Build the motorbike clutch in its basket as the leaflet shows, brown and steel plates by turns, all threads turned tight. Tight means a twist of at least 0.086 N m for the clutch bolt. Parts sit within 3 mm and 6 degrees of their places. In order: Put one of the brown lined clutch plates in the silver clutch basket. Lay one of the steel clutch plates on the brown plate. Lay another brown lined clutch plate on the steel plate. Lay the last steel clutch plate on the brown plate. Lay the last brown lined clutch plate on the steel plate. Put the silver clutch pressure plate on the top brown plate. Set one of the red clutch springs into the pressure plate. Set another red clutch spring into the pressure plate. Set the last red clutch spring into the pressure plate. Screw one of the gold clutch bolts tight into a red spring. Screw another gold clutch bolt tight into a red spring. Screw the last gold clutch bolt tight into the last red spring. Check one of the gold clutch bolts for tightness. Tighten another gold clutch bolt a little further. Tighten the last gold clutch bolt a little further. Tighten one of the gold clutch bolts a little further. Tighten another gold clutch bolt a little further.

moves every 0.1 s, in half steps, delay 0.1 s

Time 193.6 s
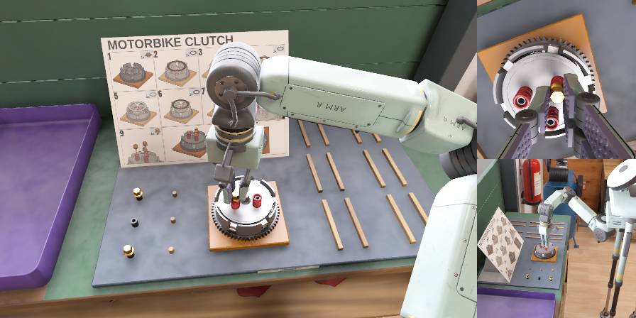C546 R497616341500600500406500534013e584572322

R500500500500614500500e500498498
R500500502502616500500e502500498
R500500502502618500500e498502502
R500500502500618500500e500502502
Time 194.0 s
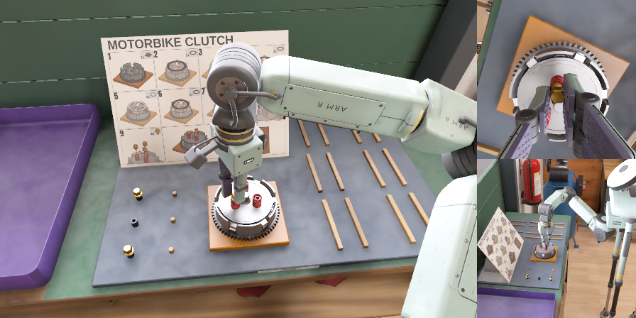C546 R497616340500600500460500592013e584572322

R500500502500614500500e500502502
R500500502500616500500e500496498
R502500502500618500500e500500500
R502500502500618500500e501496496
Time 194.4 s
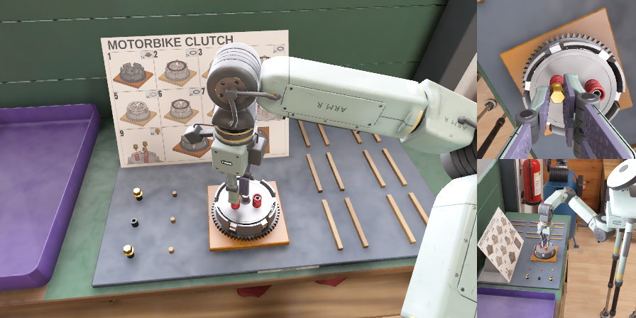C546 R497616340500600500540501592013e584572322

R502500502500616498500e500498498
R502500502500616498500e499506504
R502500502500616498500e500502502
R502500502500616500500e500498498
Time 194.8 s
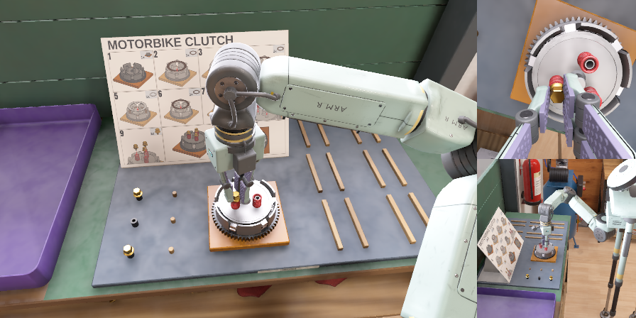C546 R497616340500600500595500532013e584572322

R504500501500616500500e500498498
R504500501500616498500e501494496
R504500501500616498500e500498500
R504500501500618498500e500486492
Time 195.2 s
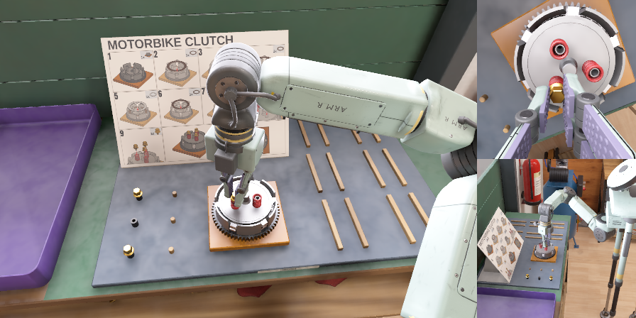C546 R497616341499600500589501454013e584572322

R502500500500616500500e501492496
R502500498500608500500e500484490
R502500498498570500500
hold
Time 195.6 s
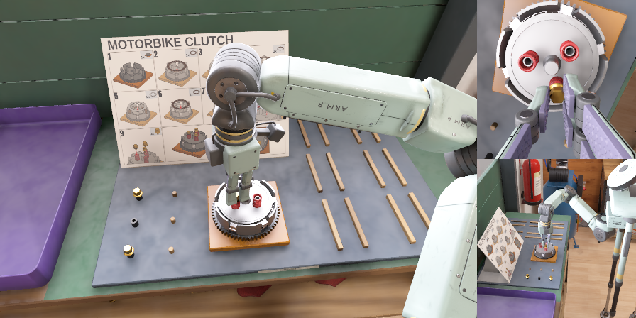C546 R497616341500600501527501404013e584570321

hold
R502500498500500498500
hold
hold
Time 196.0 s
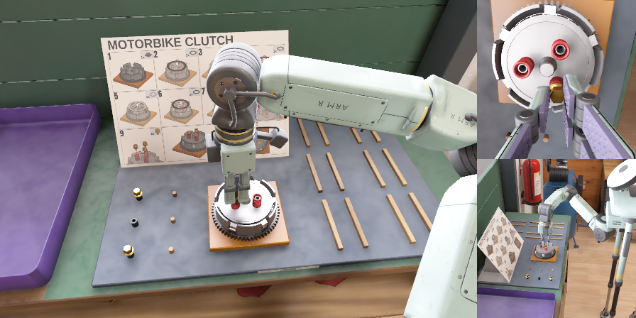C546 R497616341500600500515500401013e584568320

R502500498498468500510
R502500498498436500508
R502500498500410500500e496546528
R500500500500398500500
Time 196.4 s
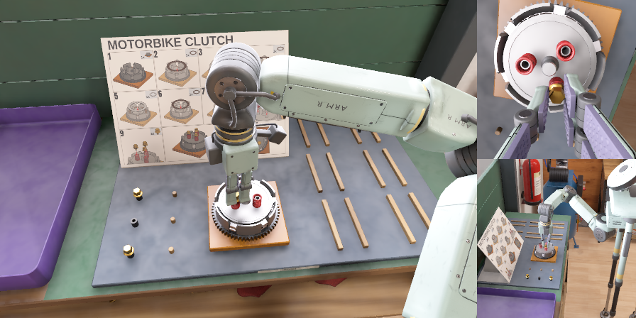C546 R497616341500600500535500406017e584571322

R500500500500388500500
R500500500500390500500e492532517
R500500500500390500500e496518509
R500500500500388500500e498498500
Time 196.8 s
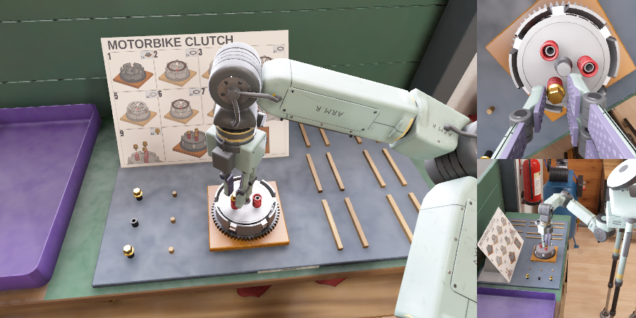C546 R497616341500600500590500455021e583580327

R500500500500386500500e498496500
R500500500502386500500e498494498
R500500500500388500500e499506504
R500500500500388500500e500504502
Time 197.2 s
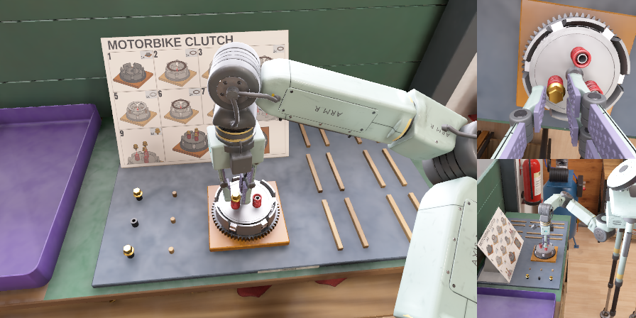C546 R497616341500600500595500532021e583580327

R500500500500390500500e500496498
R500500500500388500500e500498498
R500500500500388500500e503494496
R500500500500388500500e499508504
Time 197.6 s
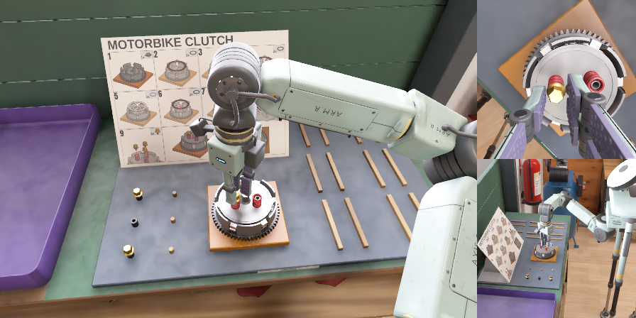C546 R497616341500600500544500590021e583580327

R500500500500390500500e500500500
R500500500500388500500e500500500
R500500500500388500500e502496498
R500500500500390500500e502496498
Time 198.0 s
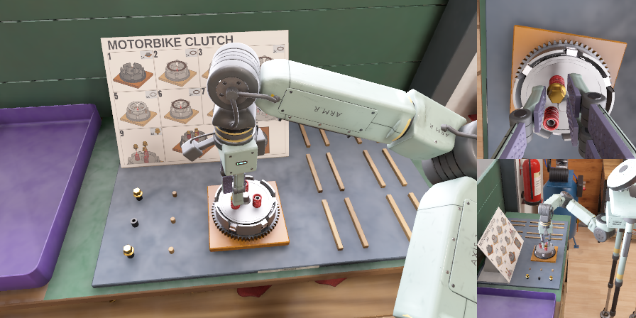C546 R497616341500600500467500594021e583580327

R500500500500390500500e500502500
R500500500500388500500e500502500
R500500500500386500500e497506504
R500500500500386500500e500496498
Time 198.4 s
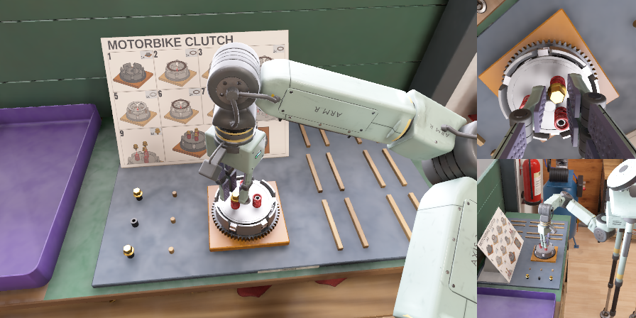C546 R497616341500600500410500544021e583580327

R500500500500386500500e500496498
R500500500500396500500e503494496
R500500500500434500500
R500500500500472500500
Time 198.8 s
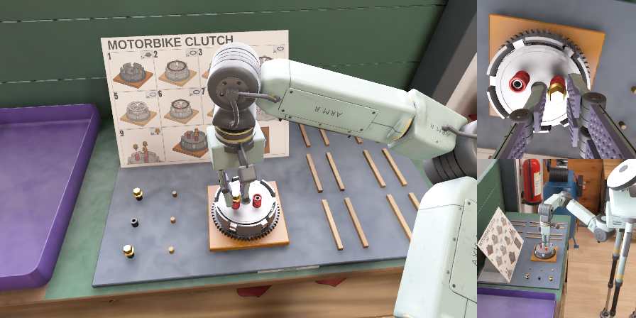C546 R497616341500600500405500468021e583580327

hold
hold
R500500500500530500479e504480489
R500500500500562500500
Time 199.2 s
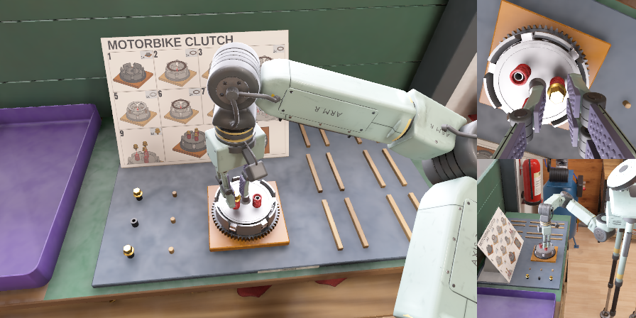C546 R497616341500600500410500456021e583580327

R500500500500590500500
R500500500500602500500
R500500500500612500500e503478486
R500500500500612500500e500496498
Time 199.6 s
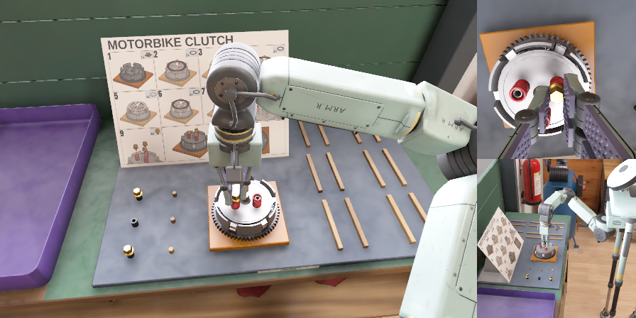C546 R497616341500600500401500511014e584572322

R500500500500614500500e502500500
R500500500500610500500e502504502
R502500500500610500500e500498498
R502500500500614500500e500498498
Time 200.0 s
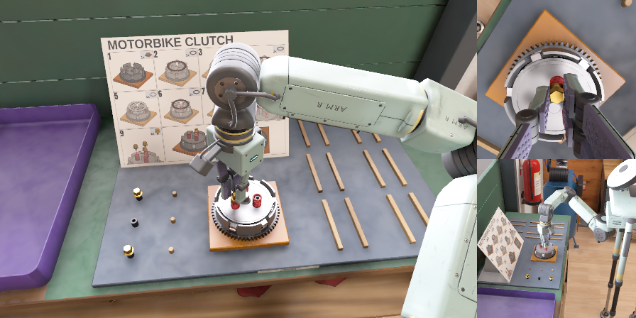C546 R497616341500600500438500578013e584572322

R502500500500616500500e500500500
R502500500500612500500e500504502
R502500500500614500500e499506504
R502500500500612500500e499506504
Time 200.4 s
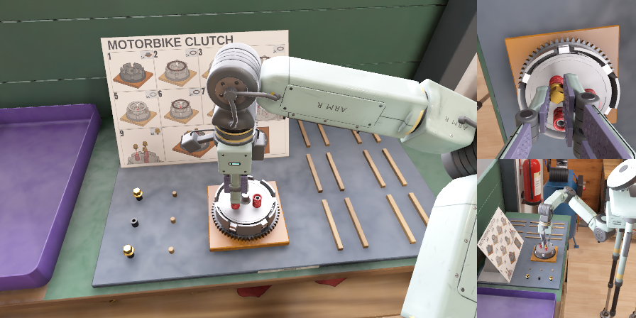C546 R497616341500600500513500599013e584572322

R502500500500610500500e498498500
R502500500500612500500e498502502
R502500500500612500500e498498498
R502500500500612500500e498498500
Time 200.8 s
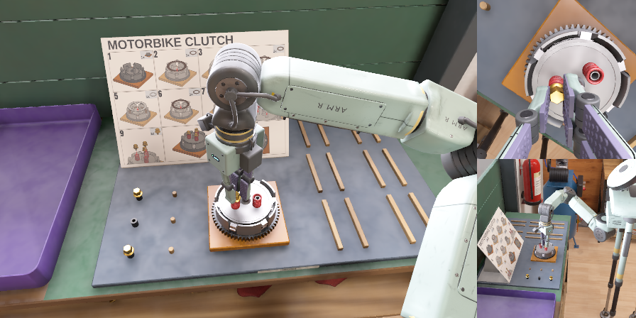C546 R497616341500600500580500560013e584572322

R502500500498612500500e500500500
R502500500498612500500e500496498
R502500500500612500500e498502502
R502500500500612498500e500498500
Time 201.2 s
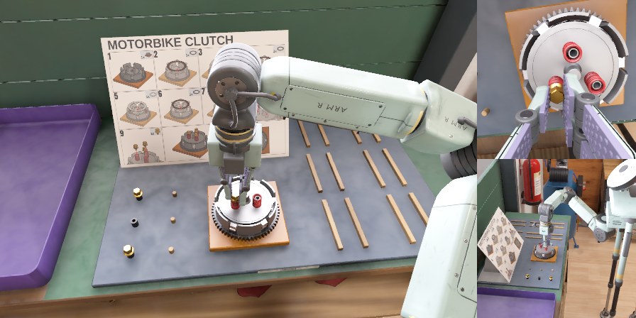C546 R497616341499600500599501485013e584572322

R502500500500612498500e498500502
R502500500500614500500
R502500500500614500500e500488492
R502500500500608500500e500486492
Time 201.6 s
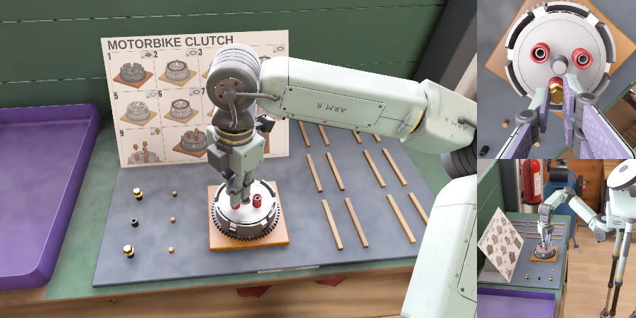C546 R497616341500600500560500420013e584571322

R502500500498568500500
hold
R502500498500506500500
hold
